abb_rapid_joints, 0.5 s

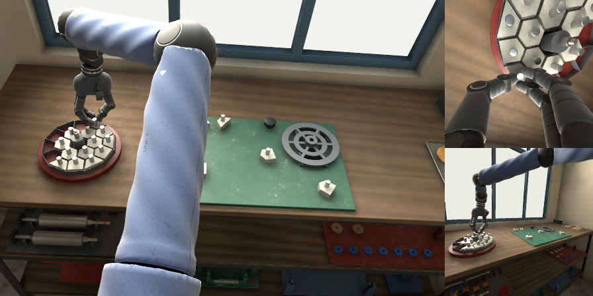R joints 107 2 -121 69 -63 32 41, 890 115 70, -7 10 -99, -48 87 12, 0, tips 0 -13 176, 15 15 178, -15 5 176. Torso joints 601. Base. Camera -4 -320 986, 67 1 -74, 9 -99 7
MoveAbsJ [107.1,2.1,-121.1,69.2,-62.5,32.1,40.9], vmax, fine, tool0;
g_MoveTo 0.3;
Set_thumb [0.0,-12.9,176.3];
Set_index [15.2,15.0,178.3];
Set_middle [-15.2,4.8,176.2];
Set_torso [600.6];
Set_base [0.0,0.0,0.0];

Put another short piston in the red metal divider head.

MoveAbsJ [107.4,2.3,-121.0,69.4,-62.7,32.1,40.9], vmax, fine, tool0;
g_MoveTo 4.6;
Set_thumb [0.0,-16.4,176.6];
Set_index [15.2,18.3,178.4];
Set_middle [-15.2,7.8,176.2];
